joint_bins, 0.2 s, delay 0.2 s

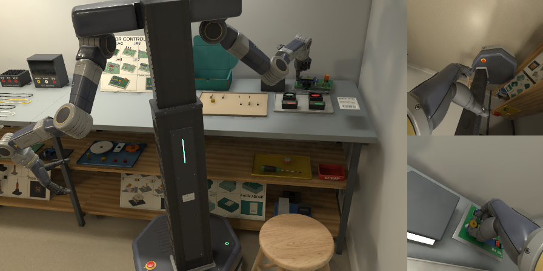R joints -76 -54 120 61 58 -58 -21, 295 -727 865, 2 0 -100, 80 -60 2, 9, tips 16 31 125, 15 65 126, 7 45 70, -10 42 62, -22 41 55. L joints -36 -52 76 69 67 -100 56, 25 425 748, 26 -89 -38, 48 -23 85, 96, tips 15 12 123, 21 -106 124, 4 -106 125, -13 -107 122, -28 -104 102. Torso joints 600. Base. Camera -1228 220 1545, 83 -24 -50, -30 -95 -6

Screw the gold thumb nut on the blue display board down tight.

128 128 128 128 128 128 128 19 119 132 128 136 124 127 128 128 128 128 128 128 128 128 128 128 128 128 128 128 128 128 255 128 128 128 128 128 128 128 128 128 128 128 128 128 128 128 128 128 128 128
